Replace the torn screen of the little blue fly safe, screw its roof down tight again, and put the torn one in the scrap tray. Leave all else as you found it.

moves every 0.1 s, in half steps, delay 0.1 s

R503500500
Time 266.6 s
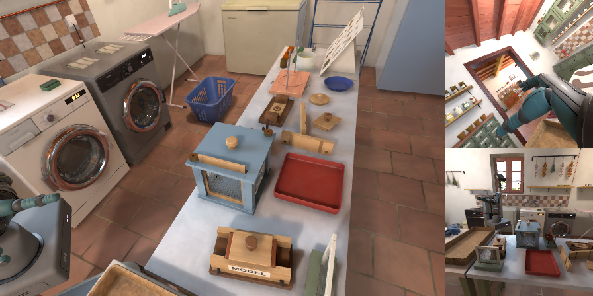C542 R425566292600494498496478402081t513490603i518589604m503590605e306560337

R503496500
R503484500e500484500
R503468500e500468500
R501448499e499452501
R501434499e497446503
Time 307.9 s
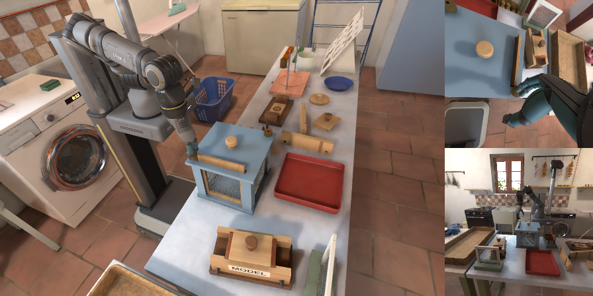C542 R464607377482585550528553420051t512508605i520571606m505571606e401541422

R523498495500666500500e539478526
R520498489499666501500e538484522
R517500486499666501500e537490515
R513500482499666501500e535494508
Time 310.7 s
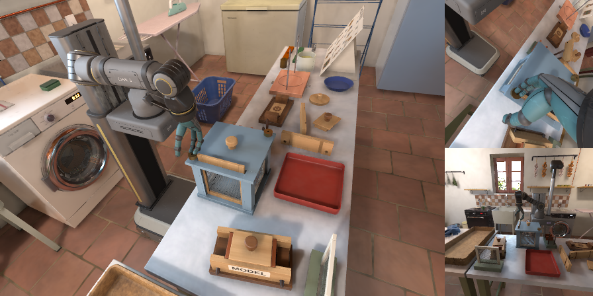C542 R463608368475585454542552574050t512508605i519569606m505571605e399560406

R517506492499358501500i502511500
R513492493499404501500i502511500
R503486492497478500500
R493488493496554501500m500502500
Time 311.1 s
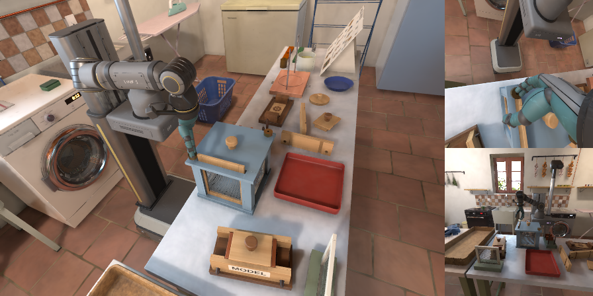C542 R467608367514586450477552583051t512508605i519572605m506572606e401564405

R485492496497614500500i502506499m499498499e496480510
R482496501497646500500i501499500m499497499e493478513
R480498505500660500500i499492501e490476515
R481500510500664500500i499491501e488470520
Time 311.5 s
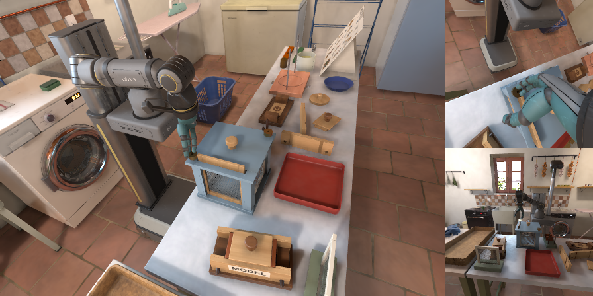C542 R465607366493585448511553584056t512508605i521580605m505572605e401561406

R483500514500666500500i499493500e487464524
R488500517500666500500e487460527
R491500520500666500500e488458531
R498500521500666500500e492454535
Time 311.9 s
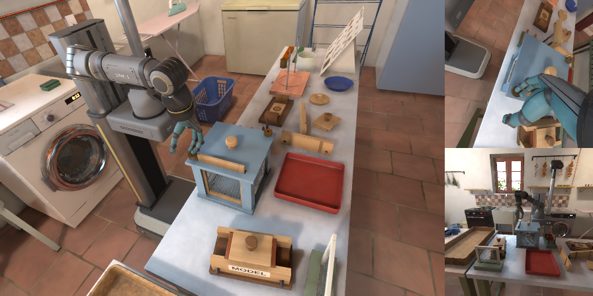C542 R461607369454584472572553545051t512508605i520571605m505571605e399556409

R501500521500666500500e497452540
R505500520500668500500e502450542
R510500519499668499500e509448547
R514500517499666499500e518450547
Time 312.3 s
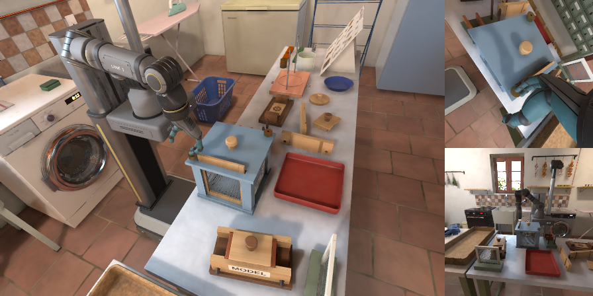C542 R460607374449584518580554472051t512508605i520571605m505571605e398549415

R518500513499666499500e525452546
R521500507500666500500e530458543
R523500503500666500500e536464540
R523500498500666500500e539470535
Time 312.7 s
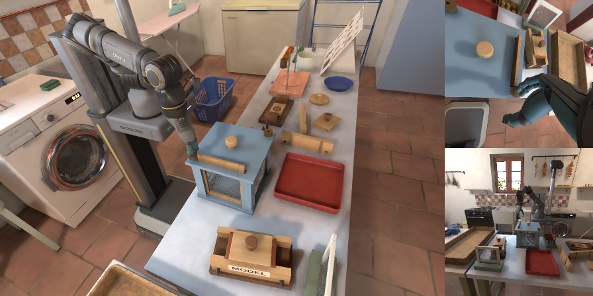C542 R464607377482585550528553420051t512508605i520571605m505571605e401541422

R521498496499666501500e539478529
R519498490499666501500e538484522
R517500486499666501500e537490515
R513500482497666500500e535494508
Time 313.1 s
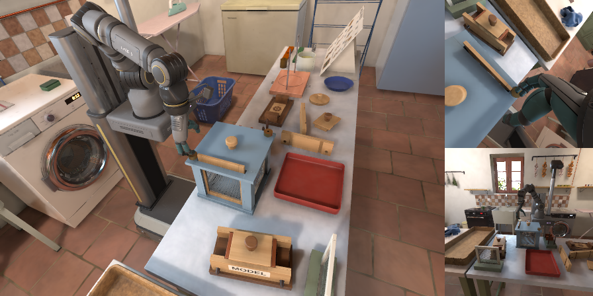C542 R468607377527585546455553428051t512508605i520571605m505571605e407537427

R512500483497640500500
R506498489499594501500
R503500494500546500500
hold
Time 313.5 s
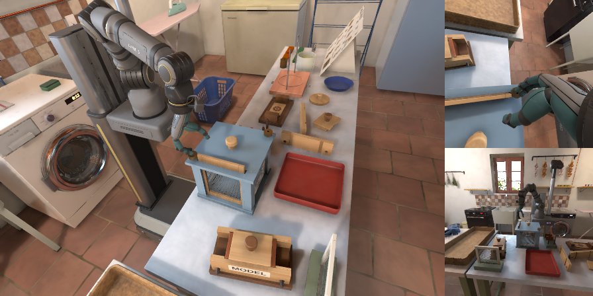C542 R471607373551585512417553480051t512508605i520571605m505571605e412536428

hold
hold
R500514500
R500524500500492500500
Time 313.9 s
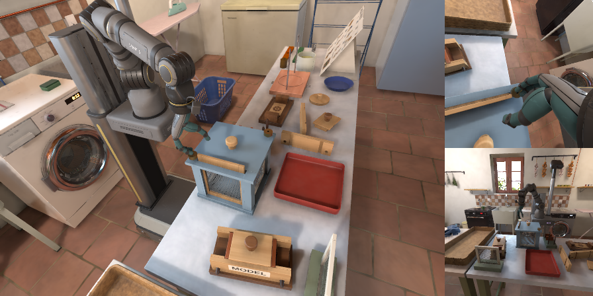C542 R471607373552585509416553486051t512508605i520571605m505571605e413536428

R497526506500450500500
R496516510500402500500e479504493
R493512515500362500500e469506491
R491510517503342500500i500504501e462510487
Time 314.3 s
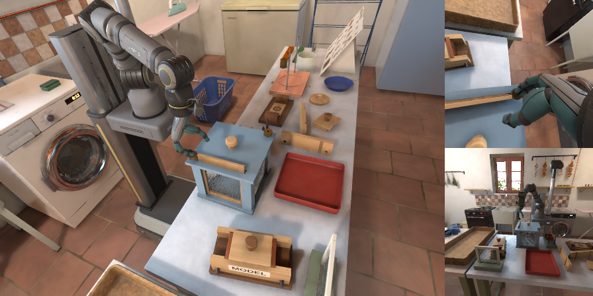C542 R470609374549585518420552470047t512508605i520567605m505568605e412536427

R487510515503336500500i500506501m501504501e461514482
R484510512503334500500i500507501m501505501e461520477
R482510507503332500500i500508501e458526471
R482508504503340500500i500509501m500506501e460530467
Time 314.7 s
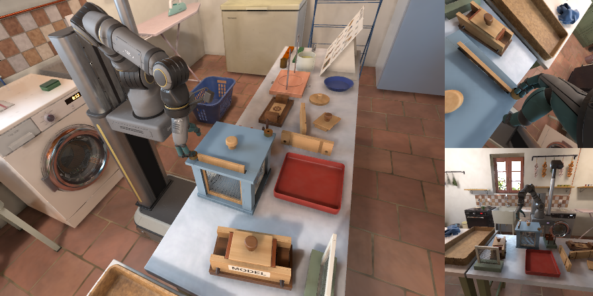C542 R467609377519585549469552421047t512508605i520566605m505568605e406538425

R486496503503382500500
R490486501503430500500i500510500
R494486500496470499500m500505501
R499492496486490494500m500501500
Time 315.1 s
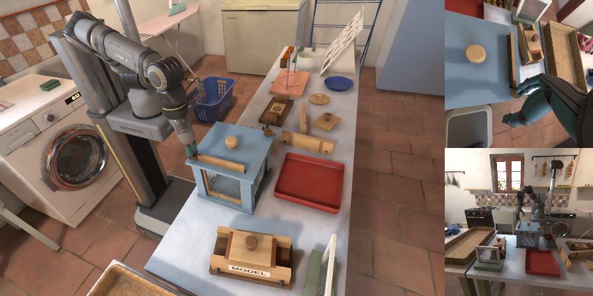C542 R464608377483585549527552419051t512508605i520570606m505572605e401541422

R503502492466498488500i500499500m500498500
R506512486449500479500i500495500m500497499
R507522485434500475500
R507528485431500472500i500496500m500498500e514446601
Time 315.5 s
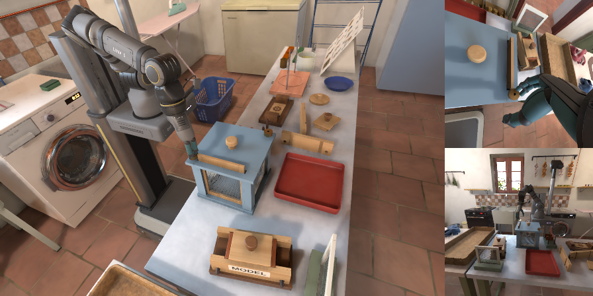C542 R464608375485592536533539414053t512508605i520574605m505572606e400537427

R506534489442498478500m500499500
R504536493459498484500
R504528496
hold
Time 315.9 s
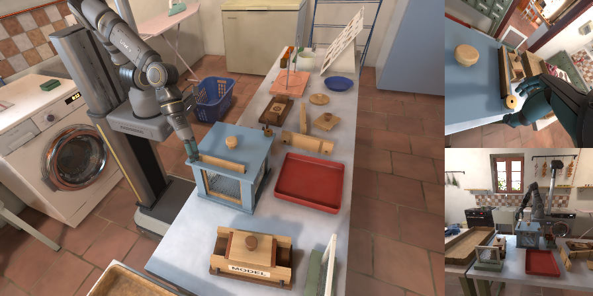C542 R465613372497600504536505407050t512508605i520571605m505571605e402530441

hold
R501500499499500499500
hold
hold
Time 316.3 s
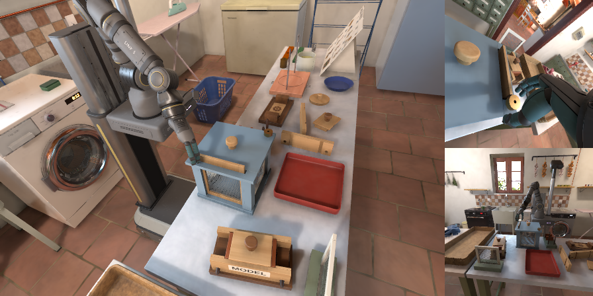C542 R465615372499600500536500407050t512508605i520571605m505571605e404529443

hold
R500500500t500505500i500495500m500495500
hold
R499502501m500495500
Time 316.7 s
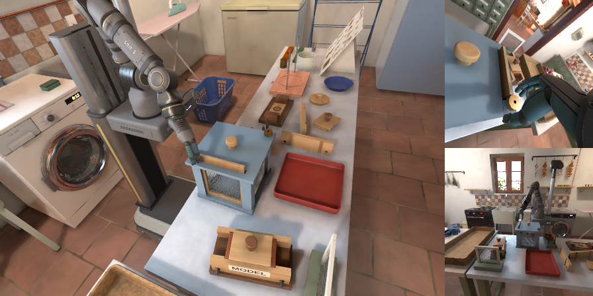C542 R465615372500600500536500407046t512510605i520568606m505569605e405529443

Rt500504500i500495500m500495500
Rt500504500i500495500m500495500
Rt500504500i500495500m500495500
Rt500504500i500494500m500495500
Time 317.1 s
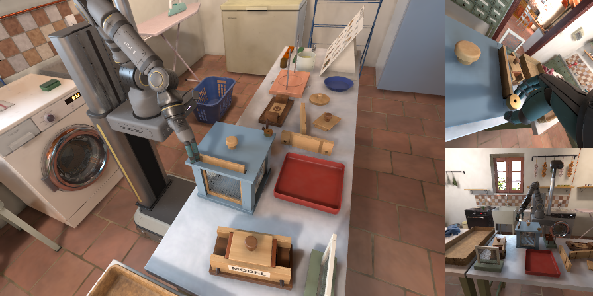C542 R465615372500600500536500407036t513515605i520562606m505562605e405529443

Rt500504500i500494500m500495500
Rt500505500i500494500m500495500
Rt500505500i500494500m500495500
Rt500505500i500499500m500495500
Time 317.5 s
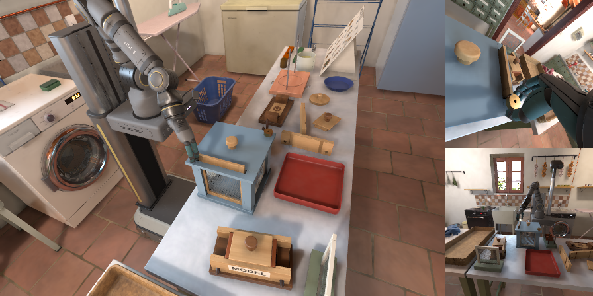C542 R465615372500600500536500407025t513519605i520557606m505557605e405529443

Rt500505500m500495500
Rt500502499i500496499m500499499
Rt500506498i499492498m500497498
R501500499t501509498i499491498m500496498
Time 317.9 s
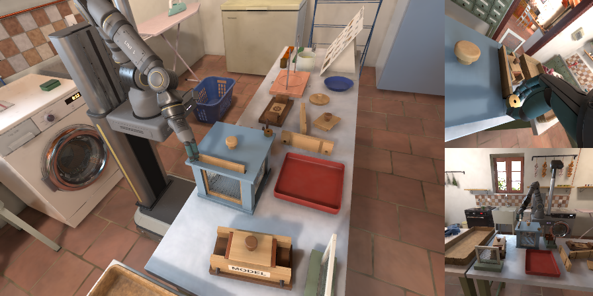C542 R465615372500600500536500407022t513521605i520556606m505555606e405529443

Rt501509498
Rt501510498
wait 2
R500490500t501509498
R500480500
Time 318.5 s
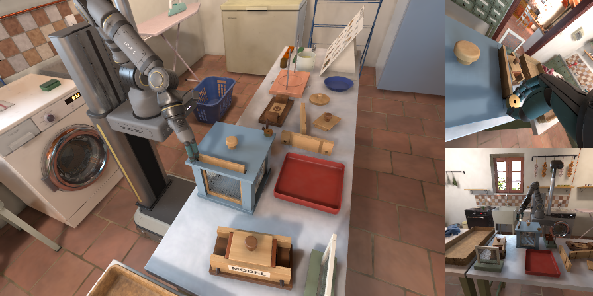C542 R465615372500600500536500407020t512522604i520555606m505554605e405529443

R500470500
R500466500
R501472499
hold
